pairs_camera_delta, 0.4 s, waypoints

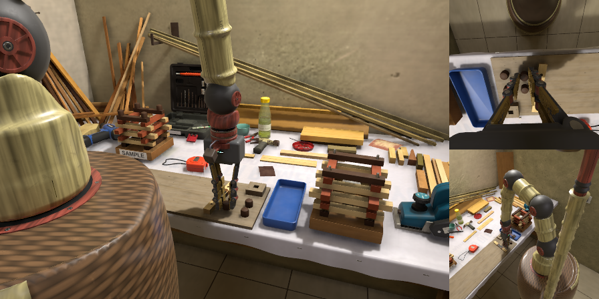R 5 133 842, 3 91 41, -94 -11 33, 20. Base. Camera 503, -3 -92 -40

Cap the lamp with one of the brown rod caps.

position x=+28 y=-74 z=-35 rotation rx=-0.1 ry=+0.0 rz=+0.1 grip=-20 | base forward=+0 left=+0 turn_left=+0.0
